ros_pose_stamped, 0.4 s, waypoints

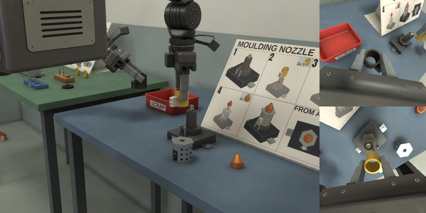R 498 -44 141, 0 0 -100, -60 -80 0, 38. L 569 178 148, 45 -65 -62, -82 -57 0, 38. Base. Camera -269 -645 395, 72 64 -28, 66 -75 -1
right_pose: {position: {x: 0.4980, y: -0.0437, z: 0.1410}, orientation: {x: -0.948, y: 0.318, z: 0.002, w: 0.001}}
right_gripper: {position: 0.0381}
left_pose: {position: {x: 0.5688, y: 0.1776, z: 0.1476}, orientation: {x: 0.797, y: -0.416, z: 0.387, w: 0.203}}
left_gripper: {position: 0.0380}
base: {forward: 0.0000, left: 0.0000, turn_left: 0.000}

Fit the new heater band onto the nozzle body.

right_pose: {position: {x: 0.5261, y: -0.0582, z: 0.1348}, orientation: {x: -0.944, y: 0.331, z: 0.001, w: 0.001}}
right_gripper: {position: 0.0000}
left_pose: {position: {x: 0.5684, y: 0.1779, z: 0.1481}, orientation: {x: 0.797, y: -0.416, z: 0.387, w: 0.203}}
left_gripper: {position: 0.0000}
base: {forward: 0.0001, left: 0.0000, turn_left: 0.000}
